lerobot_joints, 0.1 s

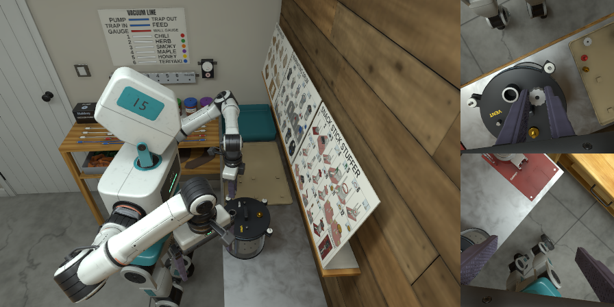R joints 162 50 -126 88 -49 115 -101, 359 -338 1295, 0 0 -100, -72 -70 0, 128. L joints 120 24 -94 104 -62 92 75, 373 56 1122, 0 0 -100, 9 100 0, 25. Torso joints 394. Base. Camera 481 -702 1997, -11 75 -66, 99 15 -1
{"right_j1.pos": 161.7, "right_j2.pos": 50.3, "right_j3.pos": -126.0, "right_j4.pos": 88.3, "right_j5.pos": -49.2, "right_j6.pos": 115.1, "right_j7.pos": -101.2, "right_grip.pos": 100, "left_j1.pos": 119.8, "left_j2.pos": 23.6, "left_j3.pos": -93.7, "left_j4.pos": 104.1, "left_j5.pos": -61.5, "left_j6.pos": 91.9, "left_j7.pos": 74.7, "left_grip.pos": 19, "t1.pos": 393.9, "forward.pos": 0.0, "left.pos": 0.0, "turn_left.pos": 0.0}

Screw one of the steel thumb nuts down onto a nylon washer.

{"right_j1.pos": 161.7, "right_j2.pos": 50.4, "right_j3.pos": -126.0, "right_j4.pos": 88.3, "right_j5.pos": -49.1, "right_j6.pos": 115.1, "right_j7.pos": -101.2, "right_grip.pos": 100, "left_j1.pos": 121.4, "left_j2.pos": 14.4, "left_j3.pos": -94.2, "left_j4.pos": 96.8, "left_j5.pos": -59.5, "left_j6.pos": 90.5, "left_j7.pos": 87.7, "left_grip.pos": 0, "t1.pos": 393.9, "forward.pos": 0.1, "left.pos": 0.0, "turn_left.pos": 0.0}
